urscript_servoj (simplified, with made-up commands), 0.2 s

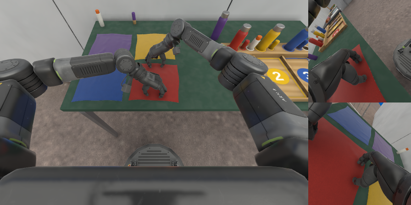R joints 79 11 -76 45 103 -66 -61, 606 -11 816, 0 0 -100, 7 100 0, 50, tips 15 15 124, 24 79 125, 6 80 125, -10 40 66, -22 39 60. L joints 80 33 -91 103 94 -50 -30, 409 2 816, 0 -1 -100, 6 100 -1, 50, tips 15 -15 124, 24 -79 125, 7 -79 125, -10 -41 66, -21 -39 60. Torso joints 243. Base. Head 0 57. Camera 104 0 1312, 46 0 -89, 0 -100 0
right: servoj([1.3808, 0.1886, -1.3266, 0.7898, 1.8012, -1.1503, -1.0658])
right: rq_move(123)
right: set_thumb([0.015, 0.015, 0.124])
right: set_index([0.024, 0.079, 0.125])
right: set_middle([0.006, 0.080, 0.125])
right: set_ring([-0.010, 0.040, 0.066])
right: set_little([-0.022, 0.039, 0.060])
left: servoj([1.4025, 0.5731, -1.5898, 1.7959, 1.6345, -0.8761, -0.5246])
left: rq_move(123)
left: set_thumb([0.015, -0.015, 0.124])
left: set_index([0.024, -0.079, 0.125])
left: set_middle([0.007, -0.079, 0.125])
left: set_ring([-0.010, -0.041, 0.066])
left: set_little([-0.021, -0.039, 0.060])
set_torso([0.243])
set_base([0.000, 0.000, 0.0000])
set_head([-0.0002, 1.0007])

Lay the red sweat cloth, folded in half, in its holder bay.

right: servoj([1.3787, 0.1884, -1.3258, 0.7872, 1.8010, -1.1499, -1.0694])
right: set_little([-0.021, 0.039, 0.060])
left: servoj([1.4003, 0.5740, -1.5905, 1.7956, 1.6332, -0.8748, -0.5263])
left: set_index([0.024, -0.080, 0.125])
